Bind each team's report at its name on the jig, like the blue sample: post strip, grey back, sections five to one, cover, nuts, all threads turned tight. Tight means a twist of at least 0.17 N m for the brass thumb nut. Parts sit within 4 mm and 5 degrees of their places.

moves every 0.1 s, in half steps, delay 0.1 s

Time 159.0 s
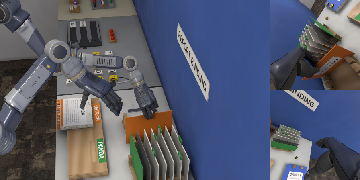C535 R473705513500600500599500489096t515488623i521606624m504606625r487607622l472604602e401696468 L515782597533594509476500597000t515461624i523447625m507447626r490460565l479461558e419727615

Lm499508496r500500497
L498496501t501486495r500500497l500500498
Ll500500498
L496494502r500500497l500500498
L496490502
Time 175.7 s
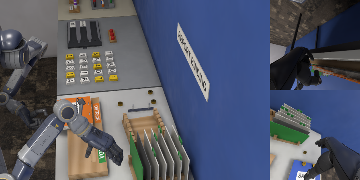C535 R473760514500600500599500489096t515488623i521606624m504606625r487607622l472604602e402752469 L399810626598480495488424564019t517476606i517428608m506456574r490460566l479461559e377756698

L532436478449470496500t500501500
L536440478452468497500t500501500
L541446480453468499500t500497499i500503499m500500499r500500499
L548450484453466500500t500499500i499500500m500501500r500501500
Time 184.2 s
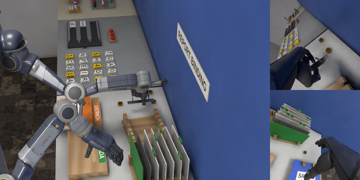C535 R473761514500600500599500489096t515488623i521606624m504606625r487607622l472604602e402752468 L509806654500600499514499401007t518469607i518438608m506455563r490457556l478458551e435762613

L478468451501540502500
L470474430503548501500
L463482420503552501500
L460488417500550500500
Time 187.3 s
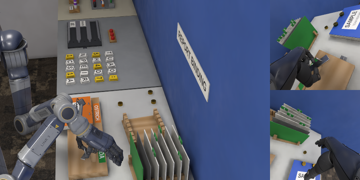C535 R473761513500600500599500489096t515488623i521606624m504606625r487607622l472604602e402752469 L453799560500600500407500537007t518469607i518438608m506455563r490457556l478458551e380797604

hold
hold
B500498503
B500492514
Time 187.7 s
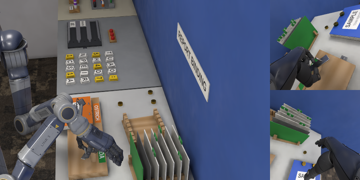C535 R473761513500600500599500489096t515488623i521606624m504606625r487607622l472604602e402752469 L453799560500600500407500537007t518469607i518438608m506455563r490457556l478458551e380797604

B500483528
B501473542
B502466554
B502461563
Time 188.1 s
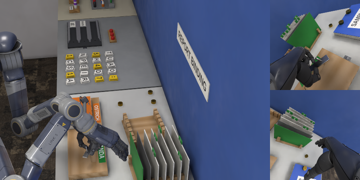C535 R478760519500600500600500499096t515488623i521606624m504606625r487607622l472604602e410752467 L454799563500600499404500528007t518469607i518438608m506455563r490457556l478458551e377797600

B503457569
B503455572
B503456572
B503458568
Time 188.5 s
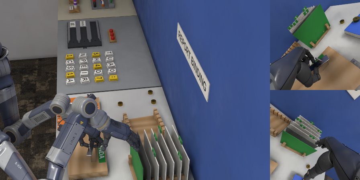C535 R488761528500600500598500520096t515488623i521606624m504606625r487607622l472604602e431752464 L455799566500600500400500507007t518469607i518438608m506455563r490457556l478458551e372797587

B502462561
B502468552
B501475540
B501484527
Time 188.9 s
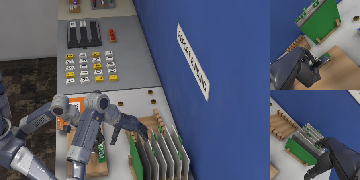C535 R495761538500600500593500537096t515488623i521606624m504606625r487607622l472604602e451752465 L455799570500600500401500489007t518469607i518438608m506455563r490457556l478458551e370797576

B500493513
hold
hold
hold
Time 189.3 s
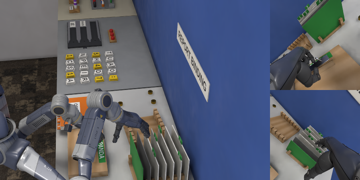C535 R495761541500600500592500540096t515488623i521606624m504606625r487607622l472604602e457752467 L455799572500600500401500486007t518469607i518438608m506455563r490457556l478458551e370797573

L498500496502500499500
hold
hold
hold
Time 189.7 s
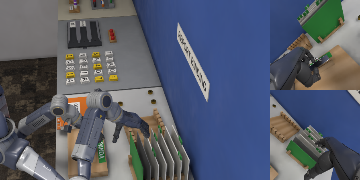C535 R495761541500600500592500540096t515488623i521606624m504606625r487607622l472604602e456752467 L455799571500600500401500486007t518469607i518438608m506455563r490457556l478458551e369797573

L497498504
hold
L498500501
L498512501
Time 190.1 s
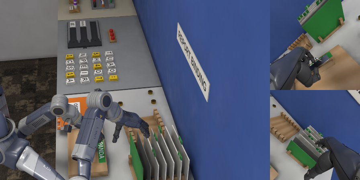C535 R495761541500600500592500540096t515488623i521606624m504606625r487607622l472604602e456752467 L455799571500600500401500486007t518469607i518438608m506455563r490457556l478458551e369797573

L496528502
L497538504
L497544504
L496538502
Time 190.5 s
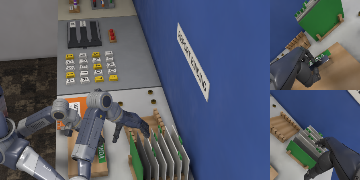C535 R495761541500600500592500540096t515488623i521606624m504606625r487607622l472604602e456752466 L455806572500600500401500486007t518469607i518438608m506455563r490457556l478458551e366799575

L496526502
L498514501
hold
hold
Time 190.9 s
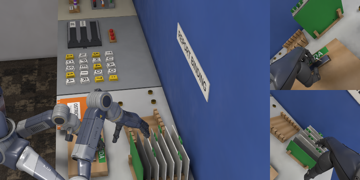C535 R495761541500600500592500540096t515488623i521606624m504606625r487607622l472604602e456752466 L455811572500600500401500486007t518469607i518438608m506455563r490457556l478458551e363800577

hold
L497498499501500502500
L499500498502502504500
L499502498502502504500
L498504501502502504500
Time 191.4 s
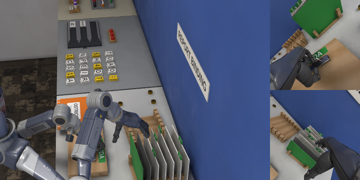C535 R495761541500600500592500540096t515488623i521606624m504606625r487607622l472604602e456752466 L455811571499600501401499486007t518469607i518438608m506455563r490457556l478458551e363800577

L498504501
hold
L498500501
hold
L496500502
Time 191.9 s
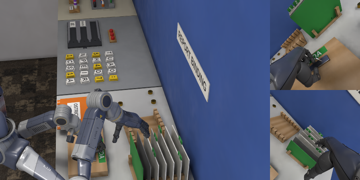C535 R495761541500600500592500540096t515488623i521606624m504606625r487607622l472604602e456752466 L455813571497600502401497487007t518469607i518438608m506455563r490457556l478458551e364799576

hold
L497500499
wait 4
L498498501
L498496501
L496496502
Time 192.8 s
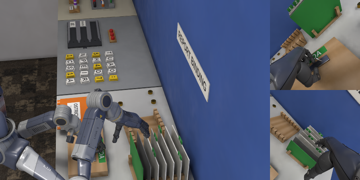C535 R495761541500600500592500540096t515488623i521606624m504606625r487607622l472604602e456752466 L455813571497600502401498487007t518469607i518438608m506455563r490457556l478458551e364799577

L497496504
Lt499495497i501506497r500499500
L498500501
hold
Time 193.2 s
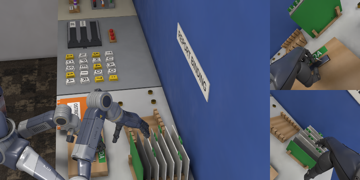C535 R495761541500600500592500540096t515488623i521606624m504606625r487607622l472604602e456752466 L455812572497600502401498487007t518469607i518438608m506455563r490457556l478458551e364799577

hold
L496500502
hold
hold
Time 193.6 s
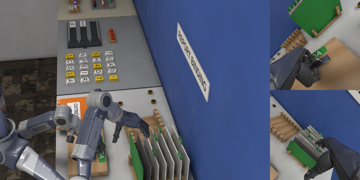C535 R495761541500600500592500540096t515488623i521606624m504606625r487607622l472604602e456752466 L455813572497600502401498487007t517469607i518438608m506455563r490457556l478458551e364799577

L498498501
L498496501
L497496499500496500500
L497496499500494500500
L497498499500496500500
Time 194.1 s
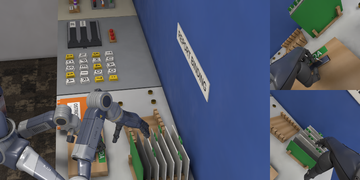C535 R495761541500600500592500540096t515488623i521606624m504606625r487607622l472604602e456752466 L455812571497600502401497485007t517469607i518438608m506455563r490457556l478458551e364799576

L496500502
L496502502
hold
hold
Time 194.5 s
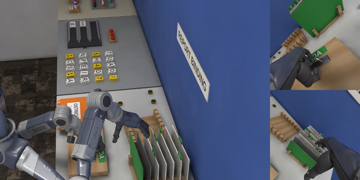C535 R495761541500600500592500540096t515488623i521606624m504606625r487607622l472604602e456752466 L455813571497600502401497484007t517469607i518438608m506455563r490457556l478458551e364799576

L498500501t500496498i501505498
Lt500499499i500502499
Lt500501500i500499500
Lt500502500i500498500
Lt500504501i500496500
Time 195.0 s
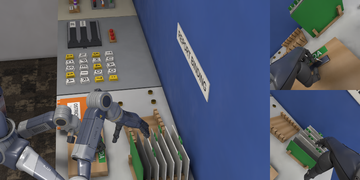C535 R495761541500600500592500540096t515488623i521606624m504606625r487607622l472604602e456752466 L455813571497600502401497484007t517469607i518438608m506455563r490457556l478458551e364799576

Lt499505500i499495500
Lt500505499i499492500m500501505r500502504l500500503
Lt500503499i499493500m500502507r500501503l500501503
Li499494501m500502508r500502507l501502506
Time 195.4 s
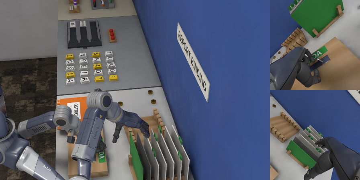C535 R495761541500600500592500540096t515488623i521606624m504606625r487607622l472604602e456752466 L455813571497600502401497484015t517474607i517433607m506456563r490457556l478459551e364799576

Lm500500506r500500504
Lm500499505r500500504l500500503
Lr500500502l500500502
L498498501r500500502l500500502
